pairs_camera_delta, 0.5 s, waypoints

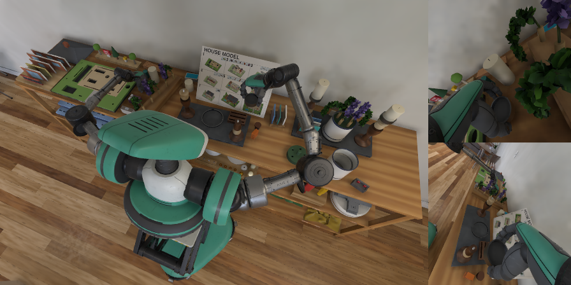R 153 -183 908, 2 49 87, -72 -60 35, 54, tips 15 8 125, 24 76 125, 6 77 125, -11 43 56, -22 42 51. L -438 -350 1354, 3 49 87, -19 86 -47, 60, tips 15 -9 125, 23 -86 126, 6 -80 126, -10 -40 66, -21 -39 59. Base. Camera 1815, -2 -49 -87

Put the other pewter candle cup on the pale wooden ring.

R: position x=+0 y=+0 z=+0 grip=-15 thumb thumb_x=+0 thumb_y=+16 thumb_z=-1 index index_x=-1 index_y=-9 index_z=-2 middle middle_x=+0 middle_y=-5 middle_z=-1 ring ring_x=+0 ring_y=+0 ring_z=+0 little little_x=+0 little_y=+0 little_z=+0 | L: position x=+0 y=+0 z=+0 grip=-2 thumb thumb_x=+0 thumb_y=+1 thumb_z=+0 index index_x=+0 index_y=+8 index_z=+0 middle middle_x=+0 middle_y=-2 middle_z=-1 ring ring_x=+0 ring_y=+0 ring_z=+0 little little_x=+0 little_y=+0 little_z=+0 | base forward=+0 left=+0 turn_left=+0.0
